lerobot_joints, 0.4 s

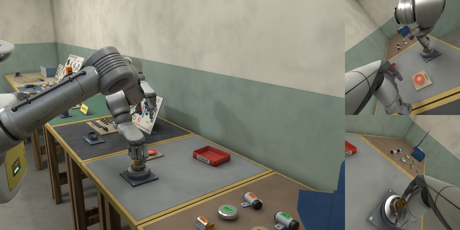R joints 119 19 -105 88 -77 93 -31, 518 43 65, 0 1 -100, 41 -91 -1, 15, tips 16 29 122, 18 72 124, 7 47 80, -11 44 72. L joints 53 80 -28 113 108 -73 -14, 585 323 159, 1 -2 -100, -50 87 -2, 44, tips 12 -9 134, 16 -93 135, 7 -47 80, -10 -43 71. Torso joints 567. Base. Camera 421 -1002 556, 20 93 -29, 98 -22 -1
{"right_j1.pos": 119.1, "right_j2.pos": 19.2, "right_j3.pos": -104.7, "right_j4.pos": 88.0, "right_j5.pos": -77.1, "right_j6.pos": 92.7, "right_j7.pos": -31.4, "right_grip.pos": 14, "right_thumb_x.pos": 16.1, "right_thumb_y.pos": 28.9, "right_thumb_z.pos": 122.1, "right_index_x.pos": 17.7, "right_index_y.pos": 72.4, "right_index_z.pos": 123.6, "right_middle_x.pos": 7.1, "right_middle_y.pos": 47.3, "right_middle_z.pos": 80.3, "right_ring_x.pos": -11.1, "right_ring_y.pos": 43.8, "right_ring_z.pos": 71.6, "left_j1.pos": 53.3, "left_j2.pos": 80.2, "left_j3.pos": -27.9, "left_j4.pos": 112.8, "left_j5.pos": 108.2, "left_j6.pos": -73.3, "left_j7.pos": -13.9, "left_grip.pos": 43, "left_thumb_x.pos": 11.8, "left_thumb_y.pos": -9.2, "left_thumb_z.pos": 133.7, "left_index_x.pos": 16.1, "left_index_y.pos": -92.8, "left_index_z.pos": 135.4, "left_middle_x.pos": 6.9, "left_middle_y.pos": -46.9, "left_middle_z.pos": 80.5, "left_ring_x.pos": -10.5, "left_ring_y.pos": -43.2, "left_ring_z.pos": 71.3, "t1.pos": 566.8, "forward.pos": 0.0, "left.pos": 0.0, "turn_left.pos": 0.0}

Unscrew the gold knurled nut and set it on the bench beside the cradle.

{"right_j1.pos": 117.9, "right_j2.pos": 17.2, "right_j3.pos": -105.6, "right_j4.pos": 82.3, "right_j5.pos": -70.9, "right_j6.pos": 97.0, "right_j7.pos": -23.6, "right_grip.pos": 0, "right_thumb_x.pos": 16.9, "right_thumb_y.pos": 36.8, "right_thumb_z.pos": 120.3, "right_index_x.pos": 19.1, "right_index_y.pos": 64.1, "right_index_z.pos": 120.9, "right_middle_x.pos": 7.1, "right_middle_y.pos": 47.3, "right_middle_z.pos": 77.4, "right_ring_x.pos": -11.1, "right_ring_y.pos": 43.8, "right_ring_z.pos": 69.2, "left_j1.pos": 53.2, "left_j2.pos": 80.3, "left_j3.pos": -27.8, "left_j4.pos": 112.9, "left_j5.pos": 108.3, "left_j6.pos": -73.2, "left_j7.pos": -13.9, "left_grip.pos": 43, "left_thumb_x.pos": 11.8, "left_thumb_y.pos": -9.2, "left_thumb_z.pos": 133.7, "left_index_x.pos": 15.8, "left_index_y.pos": -92.4, "left_index_z.pos": 135.1, "left_middle_x.pos": 6.9, "left_middle_y.pos": -46.9, "left_middle_z.pos": 80.7, "left_ring_x.pos": -10.5, "left_ring_y.pos": -43.2, "left_ring_z.pos": 70.7, "t1.pos": 566.9, "forward.pos": -0.1, "left.pos": 0.1, "turn_left.pos": 0.0}
